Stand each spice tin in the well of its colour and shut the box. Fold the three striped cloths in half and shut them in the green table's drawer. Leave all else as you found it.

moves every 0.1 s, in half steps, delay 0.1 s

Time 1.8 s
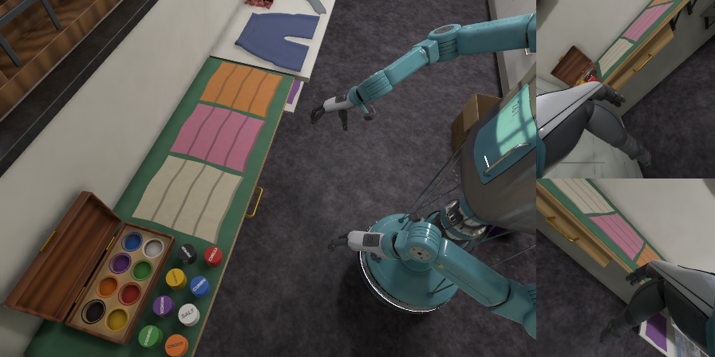C558 R563710438500600500404500528096t515488623i521606624m504606625e646650473 L569712323500600500596500472096t515512623i521394624m504394625e653671277

hold
R505498504 L500498500500498500500t500494501i500506501m500506500
R512496509 L500496500500494500500t500489501i500511501m500512500
R523494517 L498490501500488500500t500489501i500512501m500512500
R539492528 L498484504500484500500t500488500i500511500m500512500
R553488537 L498480504500478500500t500495500i500503500m500501500
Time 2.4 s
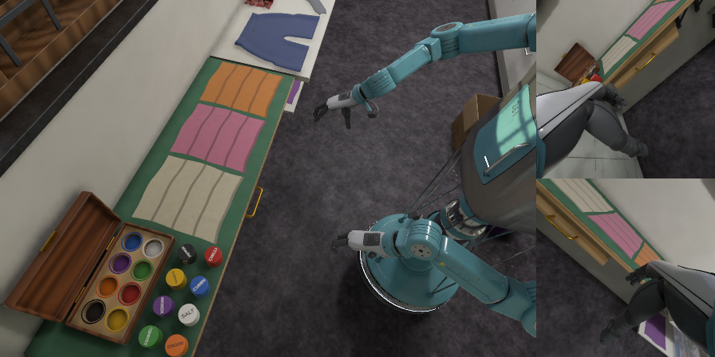C558 R568709442500600500404500528096t515488623i521606624m504606625e651649477 L568710323500600500598500479076t515499625i521409626m504408625e653673279

R561486544 L498476504500472500500t500483500i500510500m500505500
R566486548 L498474504500470500500t500498500i500502500
R566484548 L498474507500470500500t500489500i500507500m500506500
R566484548 L498474507500470500500t500505500i500498500m500501500
R566484548e562464546 L496474505500470500500
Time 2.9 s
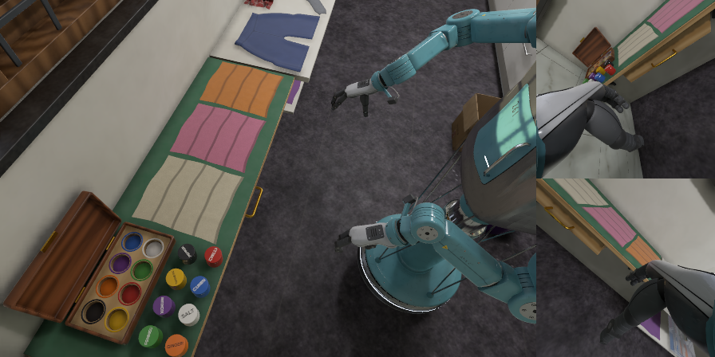C558 R585704454500600500404500528096t515488623i521606624m504606625e667645491 L568704324500600501600500506058t515488625i521416626m504413625e652677289

R566486548e563460543 L498476504499470498500
R566486548e565458539 L498474507497470500500
R566486548 L498474507498470501500
R566484548 L498474504500470500500
R561484544 L498476504500474500500
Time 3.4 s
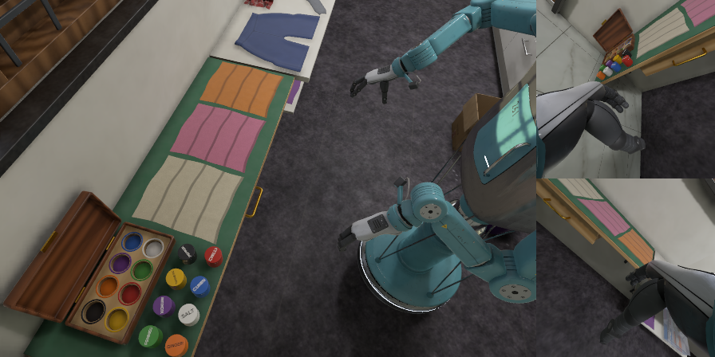C558 R601701466500600500404500528096t515488623i521606624m504606625e682636499 L567697325499600500595500531066t515494625i521413626m504412625e648679298

R555488539 L498480504500476500500
R543490530 L498486504499480498500
R527494519 L498490501499488498500e480498503
R513496510 L498494501500494500500e486496491
hold
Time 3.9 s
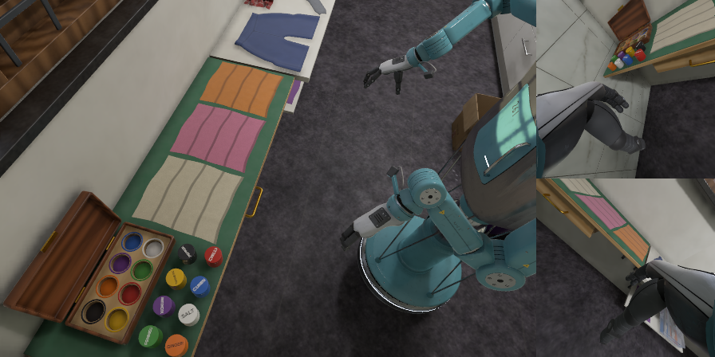C558 R613698474500600500404500528096t515488623i521606624m504606625e695625504 L567693326500600500588500548066t515494625i521413626m504412625e643680304

R501500502
hold
hold
B502501500
B508503500
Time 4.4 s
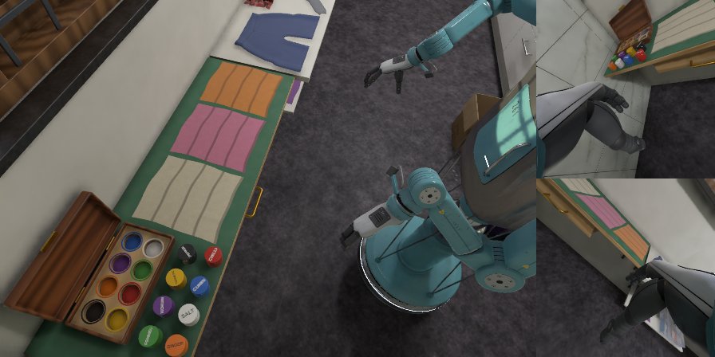C558 R613698474500600500404500528096t515488623i521606624m504606625e695624504 L567693326500600500588500548066t515494625i521413626m504412625e643680304

B517507500
B526511500
B534514500
B540516500
B546519500
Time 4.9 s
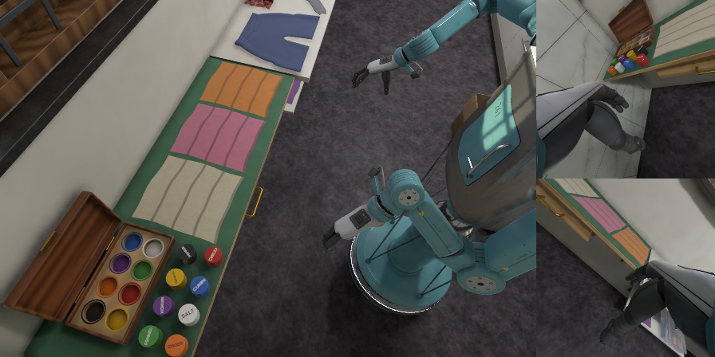C558 R596698472500600500404500528096t515488623i521606624m504606625e679624502 L550693325500600500588500548066t515494625i521413626m504412625e626680302

B551521500
B556523500
B559524500
B561525500
B563525500
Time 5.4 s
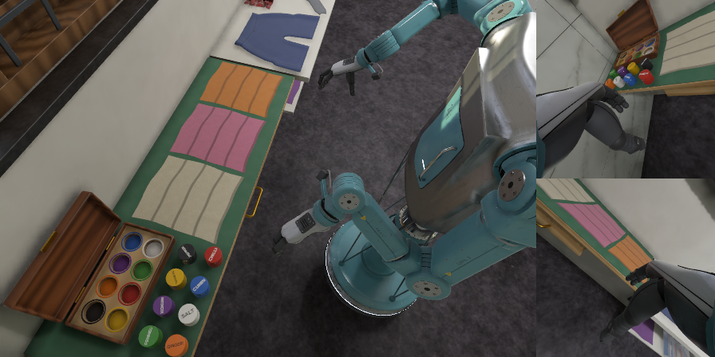C558 R566698469500600500404500528096t515488623i521606624m504606625e652624499 L520693321500600500588500548066t515494625i521413626m504412625e600680299

B563526500
B561525500
B559524500
B556523500
B551521500
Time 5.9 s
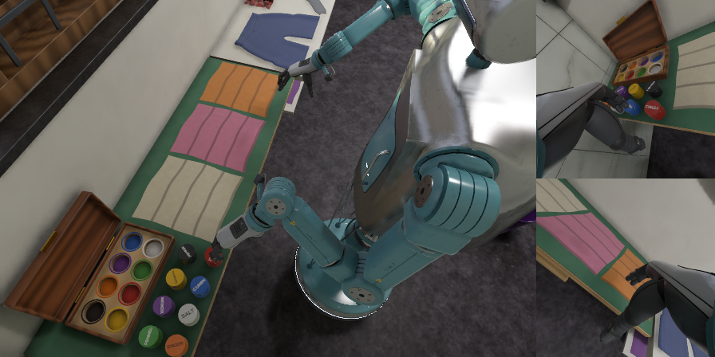C558 R529698466500600500404500528096t515488623i521606624m504606625e615625495 L483693318500600500588500548066t515494625i521413626m504412625e563680295

B546519500
B540516500
B533513500
B525510500
B517507500
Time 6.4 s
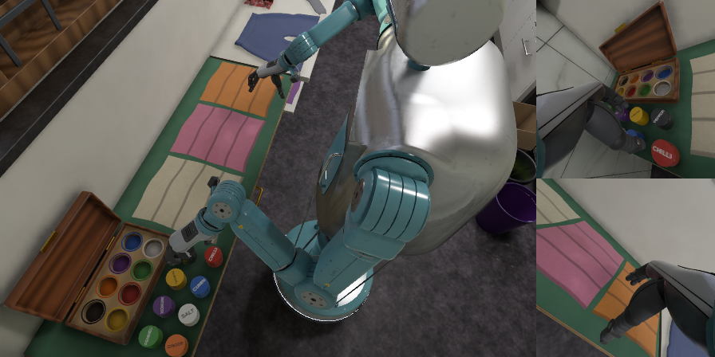C558 R504698463500600500404500528096t515488623i521606624m504606625e586625493 L457693315500600500588500548066t515494625i521413626m504412625e534680293

B509504500
hold
hold
hold
hold
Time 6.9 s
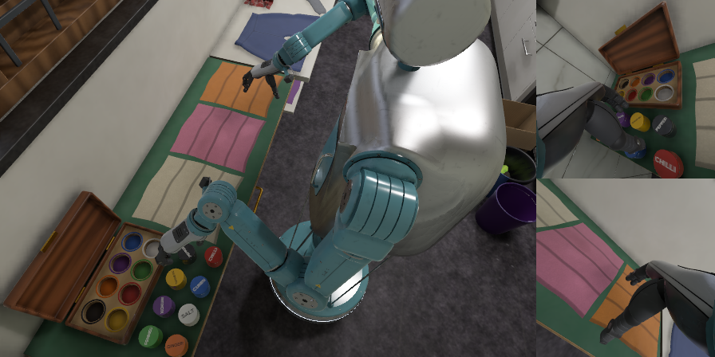C558 R502698463500600500404500528096t515488623i521606624m504606625e584625492 L455693315500600500588500548066t515494625i521413626m504412625e531680292

hold
L498504501i500499500
L496510505t500492500i500505500m500503500
L493522510t500499500i500501500m500502500
L489530516t500493500i500504500m500504500
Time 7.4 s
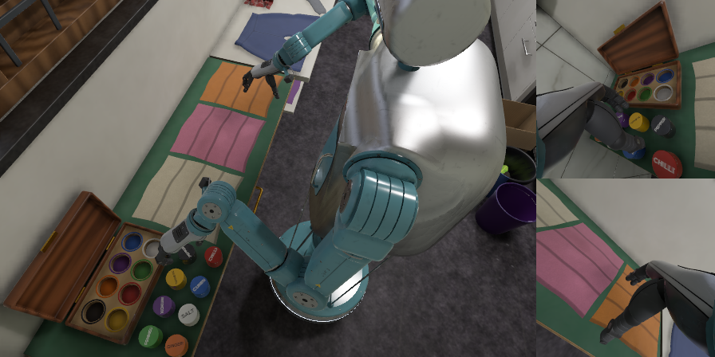C558 R501698463500600500404500528096t515488623i521606624m504606625e584625492 L454695316500600500588500548060t515490625i521415626m504414625e532680293

L487538520t500502500i500499500m500501500e496498498
L486542521e490496487
L488546517m500499500e494498492
L491548514500500500500e501500502
L494548512
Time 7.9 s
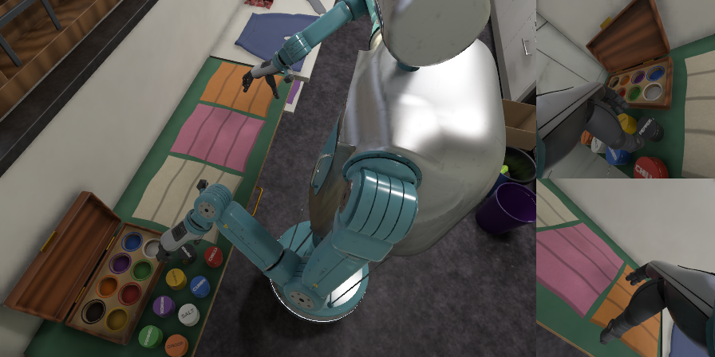C558 R501698463500600500404500528096t515488623i521606624m504606625e584625492 L451706320500600500588500548061t515491625i521415626m504415625e530679292

L496548505
L498546501
L500540500
L501528502
L500518500
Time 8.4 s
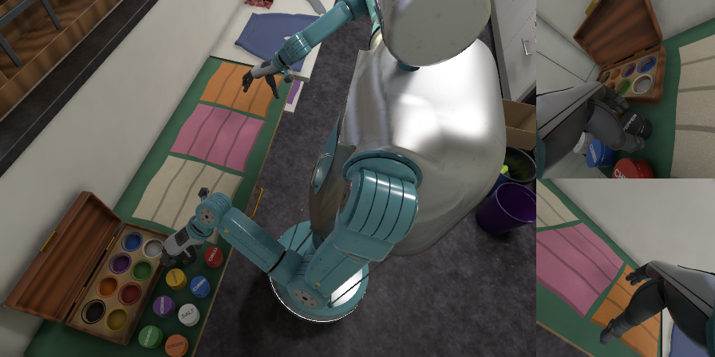C558 R501698463500600500404500528096t515488623i521606624m504606625e584624492 L451718322500600500588500548061t515491625i521415626m504415625e533680293

hold
hold
hold
L500500500t500497500i500503500m500505500
hold
Lt500496500i500504500m500505500
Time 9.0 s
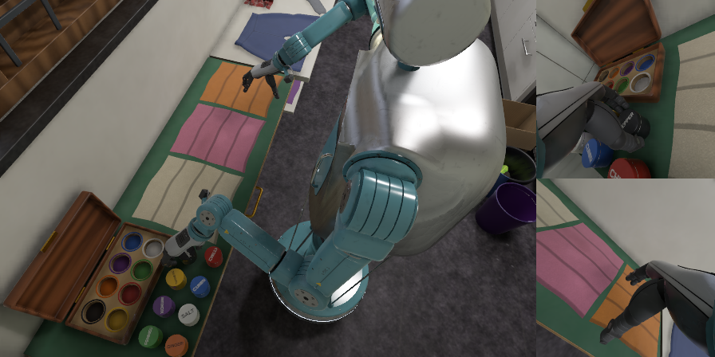C558 R501698463500600500404500528096t515488623i521606624m504606625e584624492 L450719322500600500588500548057t515490625i521417626m504418625e533680293

Lt500497500i500504500m500505500
Lt500496500i500504500m500505500
Li500505500m500505500
Lt500501500i500505500m500505500
Li500506500m500505500
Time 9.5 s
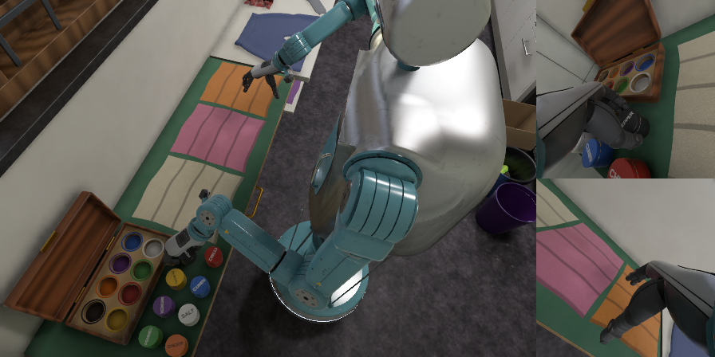C558 R501698463500600500404500528096t515488623i521606624m504606625e584624492 L451719322500600500588500548047t515486625i521423626m504425625e533680293

Li500506500m500505500
Li500507500m500505500
Li500507500m499500500
Lt500498499i500502499m500501499
Lt500490499i500504499m500502499
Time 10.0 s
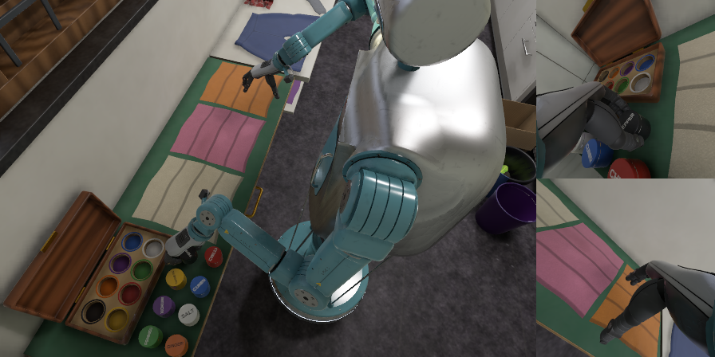C558 R501698463500600500404500528096t515488623i521606624m504606625e584624492 L450719322500600500588500548044t515489625i521431626m504430625e533680293

Lt501484498i500507498m500505499
Lt501482498i500511498m500505499
Li499511497
Lt501482498i499513497m500507498
hold
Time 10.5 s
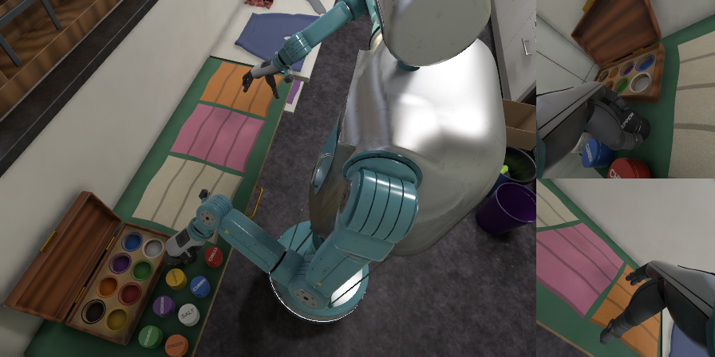C558 R501698463500600500404500528096t515488623i521606624m504606625e584624492 L450719322500600500588500548040t515487624i521431626m504431625e533680293

hold
hold
L500490500
L500478500
L500460500
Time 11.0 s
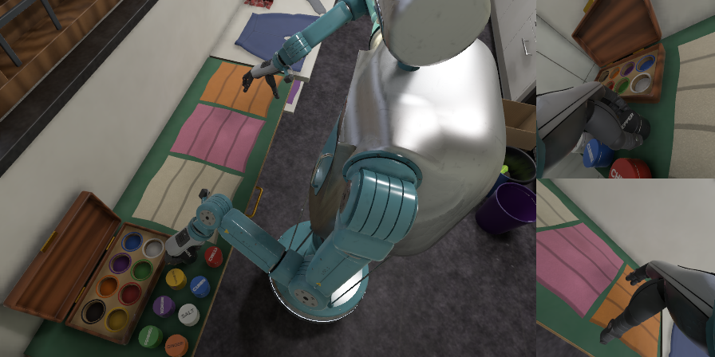C558 R501698463500600500404500528096t515488623i521606624m504606625e584624492 L451717322500600500588500548040t515487624i521431626m503432625e533680293

L500442500
L495428496
L486424491e463492498
L465440477e453488491
L445462461
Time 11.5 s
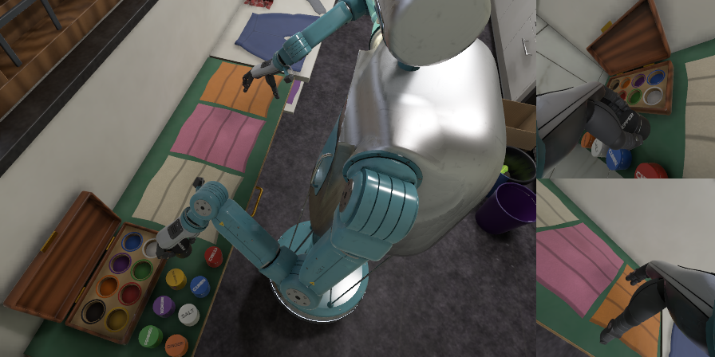C558 R501698463500600500404500528096t515488623i521606624m504606625e584625492 L447700319500600500588500548040t515487624i521431626m503432625e526678293

L434484452
L430494450
L430498450
L430500450
L431500449
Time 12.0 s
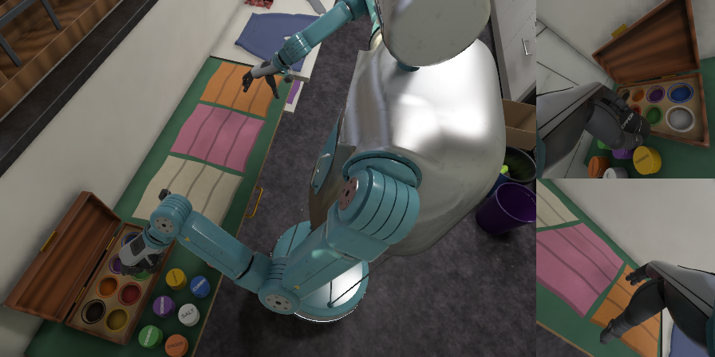C558 R501698463500600500404500528096t515488623i521606624m504606625e584625492 L428698306501600500588500548040t515487624i521431626m503432625e513673289

L431500449
L429498449
L430498450
L430500450
L430502450
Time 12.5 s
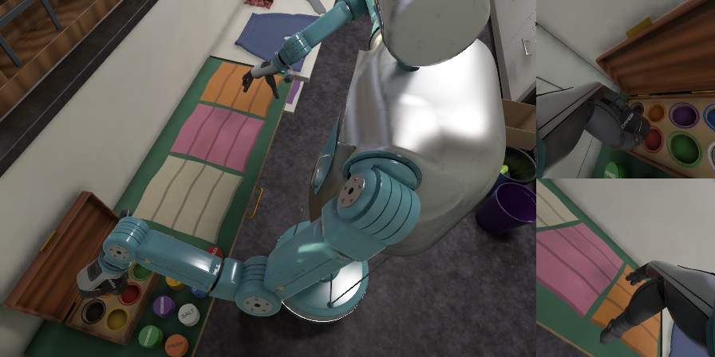C558 R501698463500600500404500528096t515488623i521606624m504606625e584625492 L411698294501600500588499548040t515487624i521431626m503432625e503667287

L433512451
L439524456
L459542473
L480552487
L495546496
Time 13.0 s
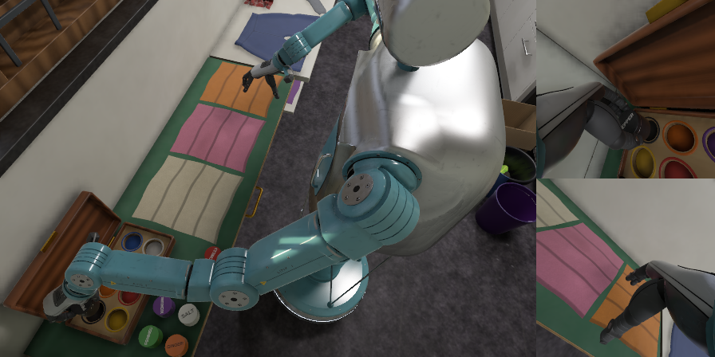C558 R501698463500600500404500528096t515488623i521606624m504606625e584625492 L397704283501600500588499548040t515487624i521431626m503432625e491656288

L498530501
hold
L500504500
hold
hold
hold
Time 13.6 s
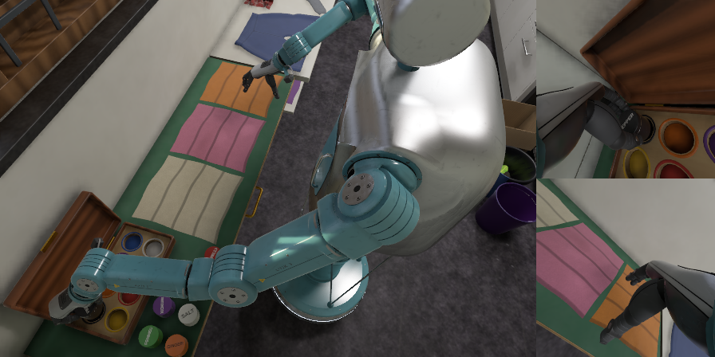C558 R501698463500600500404500528096t515488623i521606624m504606625e584625492 L396710283500600500588500548040t515487624i521431626m503432625e491656290

L500502500
L499504498
L496506498
L496508498
L497510500
L499508498
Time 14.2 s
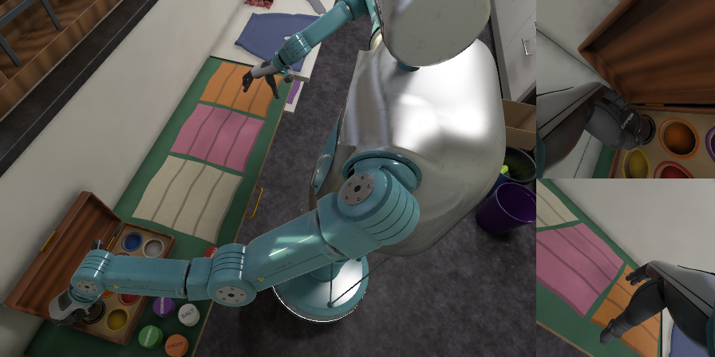C558 R501698463500600500404500528096t515488623i521606624m504606625e584625492 L396712283500600500588500548040t515487624i521431626m503432625e490655290

L499508498t503482497m501506498
L499510498
L498510501
L500510500
L500510500
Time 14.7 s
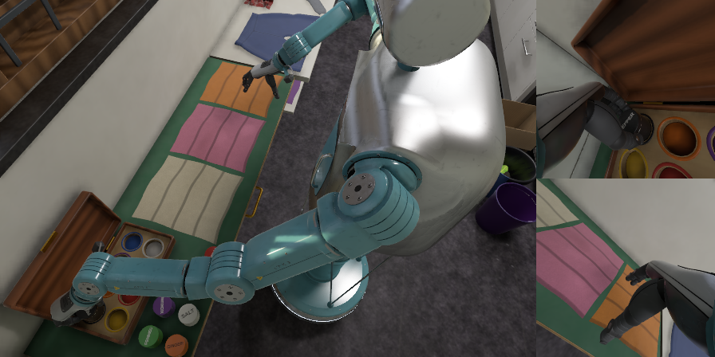C558 R501698463500600500404500528096t515488623i521606624m504606625e584625492 L395714283500600500588500548040t516487624i521431626m504432625e489655291

L500510500t500482498i499512497
L500510500
L500510500
L500510500
L500510500
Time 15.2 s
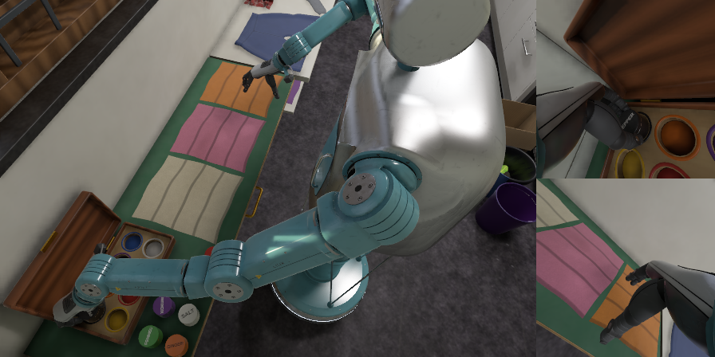C558 R501698463500600500404500528096t515488623i521606624m504606625e584625492 L395717282500600500588500548040t516487624i521431626m504432625e489654291

L500500500
hold
L500500500
hold
hold
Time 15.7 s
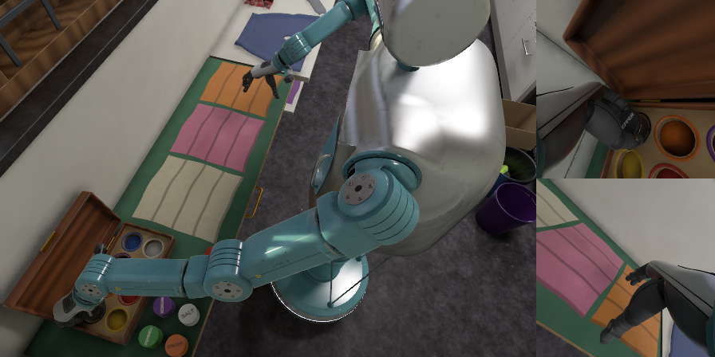C558 R501698463500600500404500528096t515488623i521606624m504606625e584625492 L395717282500600500588500548043t515489625i521430626m504431625e488654292

hold
Lt501485499i500509498m500505499
Lt500494500i500503500m500502500
Lt500501500i500499500m500499500
Lt500501500
Lt500502500i500498500m500498500
L503500500t500502500i500498500m500498500
Lt500504500i500494500m500494500
L500500500t500508500i500486500m500486500
Lt500505500m500487500
Lt500501500m500491500
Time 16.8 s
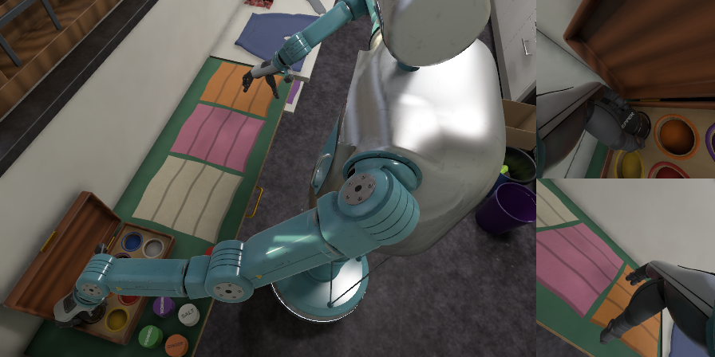C558 R501698463500600500404500528096t515488623i521606624m504606625e584625492 L395717282500600500588500548060t515495625i521419626m504420625e489654291

Lt500497499m500495500
Lt500496499i500499499m500496500
L502502499t500497500m500496500
L503500500
L503498500m500496500
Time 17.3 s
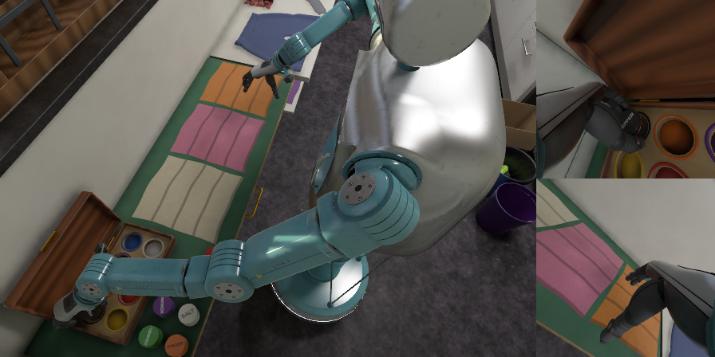C558 R501698463500600500404500528096t515488623i521606624m504606625e584625492 L396717283500600500588500548062t515492624i521415625m504415625e489655291

L503496500
L503494500m500498501
L501488502m500500501
L501480502m500502500
L500460500
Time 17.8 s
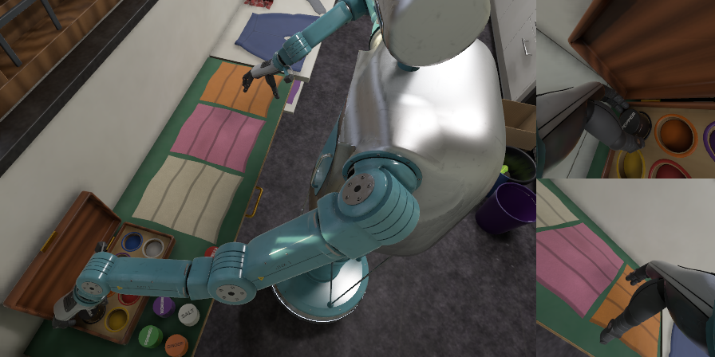C558 R501698463500600500404500528096t515488623i521606624m504606625e584625492 L396715283500600500588500548063t515492625i521415625m504412626e490656291

L504444502
L526444511
L551456521
L570476530
L581492534
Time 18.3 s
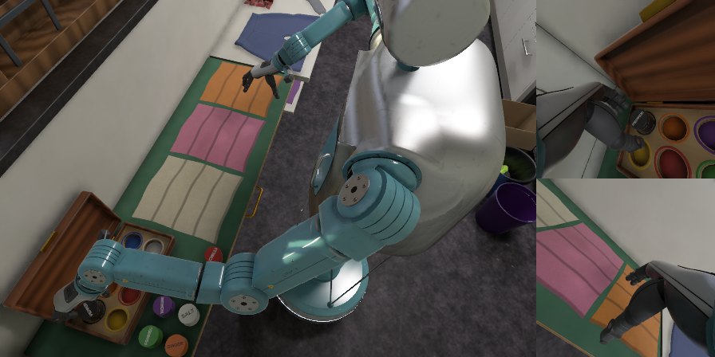C558 R501698463500600500404500528096t515488623i521606624m504606625e584625492 L403702286499600500588501548062t515492625i521414625m504414625e496661287

L585502536
L583502537
L583502537
L583502537
L585502536
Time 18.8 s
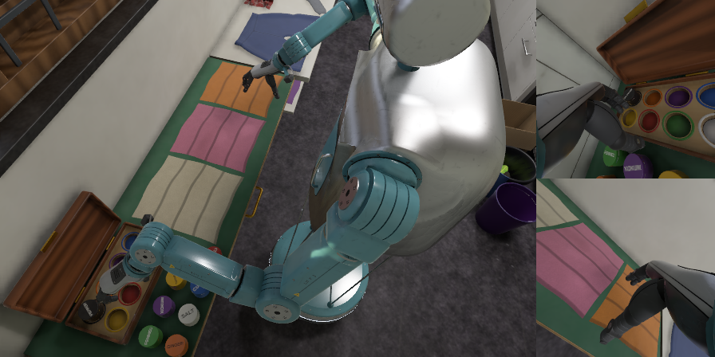C558 R501698463500600500404500528096t515488623i521606624m504606625e584625492 L426702295499600500588501548062t515492625i521414625m504414625e513672285

L583504537
L577518535e560518500
L567536529e557514499
L542552519
L515560506
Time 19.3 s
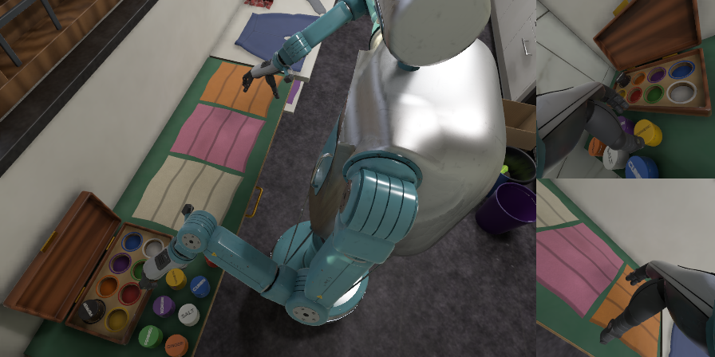C558 R502698463500600500404500528096t515488623i521606624m504606625e584624492 L446708304500600500588500548062t515492625i521414625m504414625e532678285

L501556502
L500544500
L501530502
L500518500
L500508500
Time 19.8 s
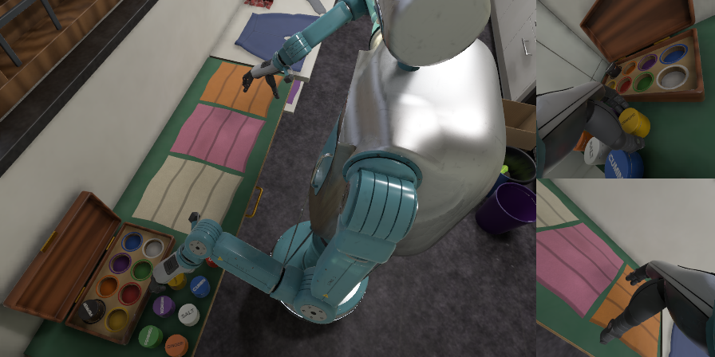C558 R501698463500600500404500528096t515488623i521606624m504606625e584624492 L446718304500600500588500548062t515492625i521414625m504414625e535679286

hold
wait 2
Lt500496500i500506500m500505500
hold
Lt500496500i500506500m500505500
Lt500496500i500505500m500505500
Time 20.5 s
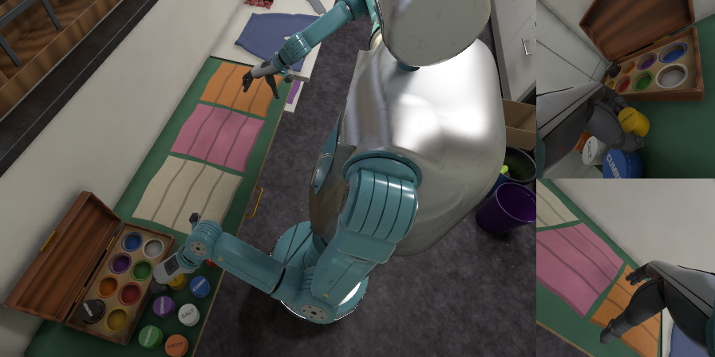C558 R501698463500600500404500528096t515488623i521606624m504606625e584624492 L446719304500600500588500548056t516489625i521419625m504418625e535679286

Li500505500m500505500
Lt499496500i500505500m500505500
Lt499496500i500499500m500505500
Lt500496500m500505500
Lt500501500m500505500
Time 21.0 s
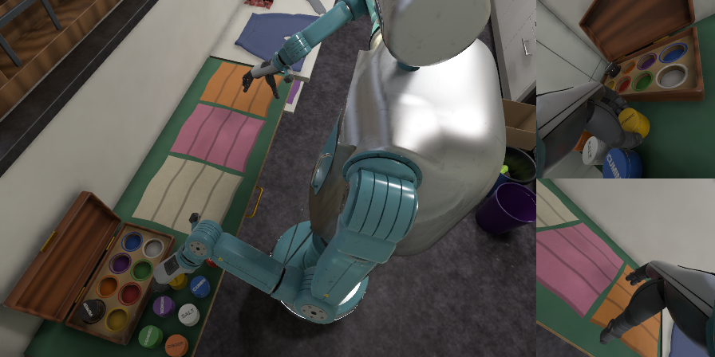C558 R501698463500600500404500528096t515488623i521606624m504606625e584624492 L446719304500600500588500548044t515484625i521424625m504425625e535679286

Lt500497499i500503500m500501500
Lt500490498i500507499m500502499
Lt501483497i500510498m500503498
Lt501484497i500509498m500505498
Lt501484498i499510499m500506499
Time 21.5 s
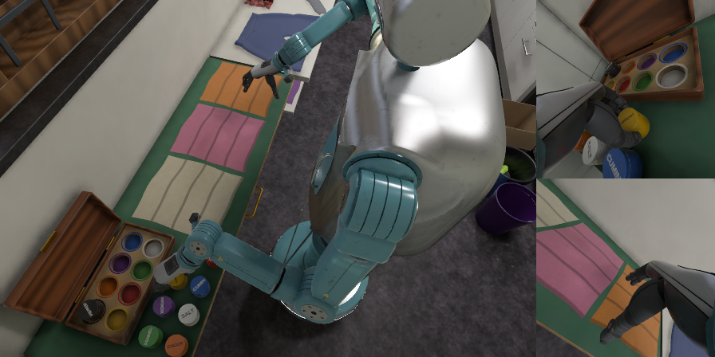C558 R501698463500600500404500528096t515488623i521606624m504606625e584624492 L446719304500600500588500548041t515482624i522426625m504426625e535679286

Lm500506499
L500500500
hold
L500496500t501490498i500506499m500504499
L500488500
L499472498
L499450498t500488498i500507499
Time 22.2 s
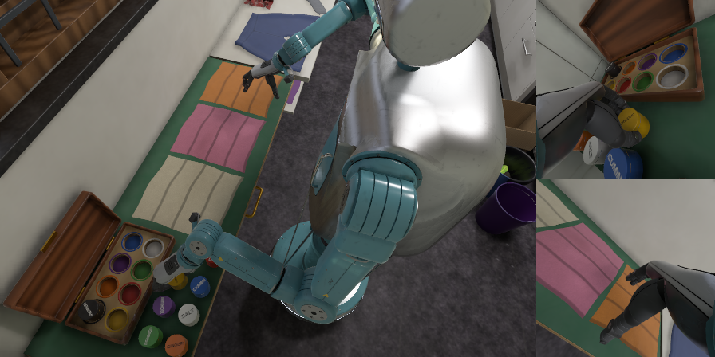C558 R501698463500600500404500528096t515488623i521606624m504606625e584624492 L447717304500600500588500548041t515482624i521426625m504427625e535679286

L497432500t500487498i500508499m501505499
L495420496t501485497i499509498e470492493
L479426486t501484497m500506498e459488489
L457452467i499509498m500506498
L438476454
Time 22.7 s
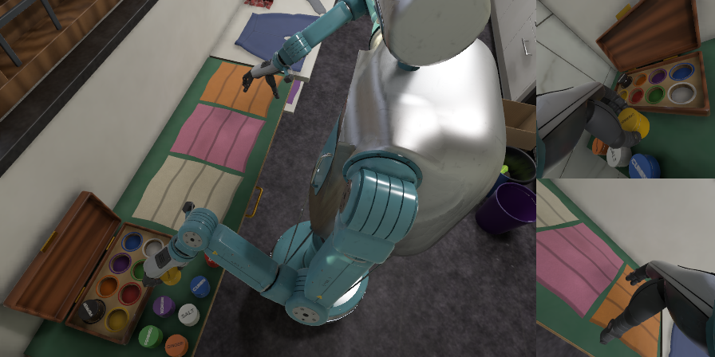C558 R501698463500600500404500528096t515488623i521606624m504606625e584624492 L444700303500600500588500548041t515482624i521426625m504426625e529677285

L430490448
L429496446
L428498444
L428498444
L429500446
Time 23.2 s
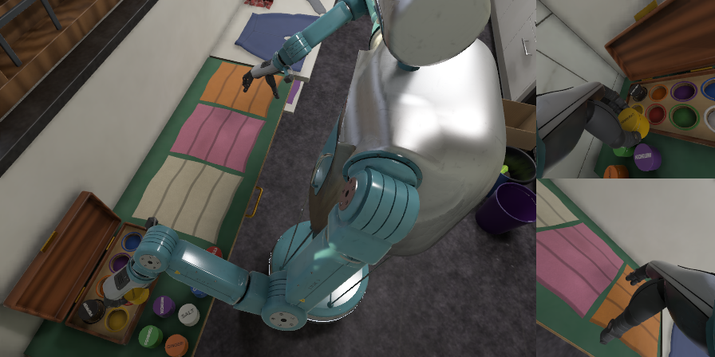C558 R501698463500600500404500528096t515488623i521606624m504606625e584624492 L426697289501600500588499548040t515482624i521426625m504427625e515671281

L438514454
L456538468
L476554481
L491554492
L499544498
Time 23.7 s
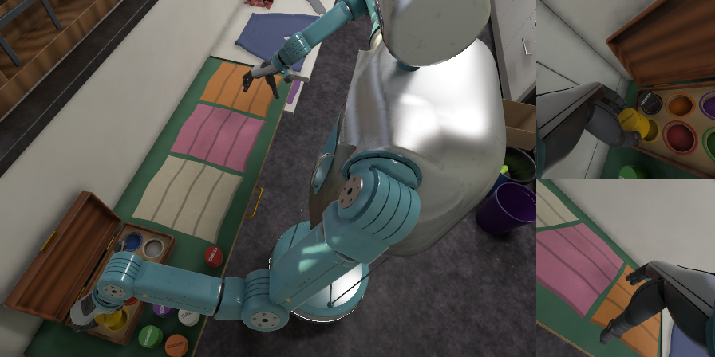C558 R501698463500600500404500528096t515488623i521606624m504606625e584624492 L412704279501600500588499548040t515482624i521426625m504427625e506666281

L501530502
L501516502
hold
hold
L500500500
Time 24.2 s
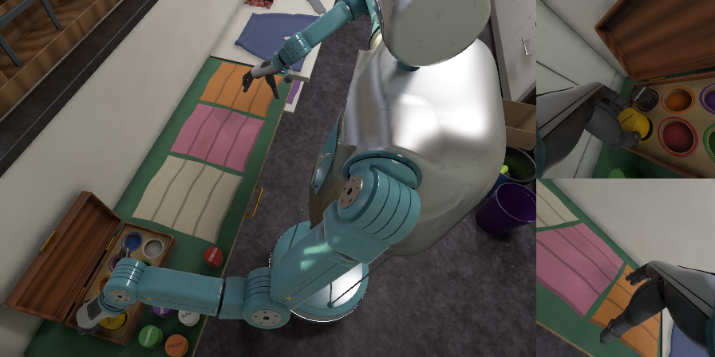C558 R501698463500600500404500528096t515488623i521606624m504606625e584624492 L412711279500600500588500548040t515482624i521426625m504427625e507667282

hold
L500502500
L500506500
L501510502
L501510502
L500510500
L500510500
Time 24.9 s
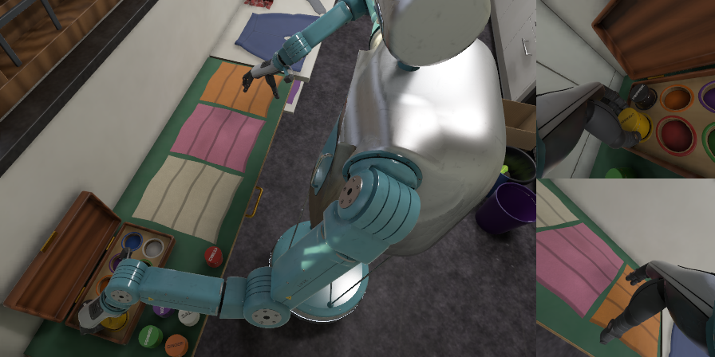C558 R501698463500600500404500528096t515488623i521606624m504606625e584624492 L412713279500600500588500548040t515482624i521426625m504427625e507667282

L500510500
L500510500
L500510500
L500510500
L500510500
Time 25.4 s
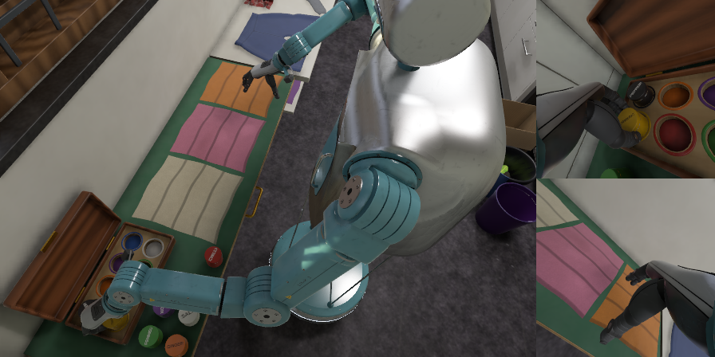C558 R501698463500600500404500528096t515488623i521606624m504606625e584624492 L412716279500600500588500548040t515482624i521426625m504427625e507668283

L500510500
L500508500
L500498500
hold
L500500500
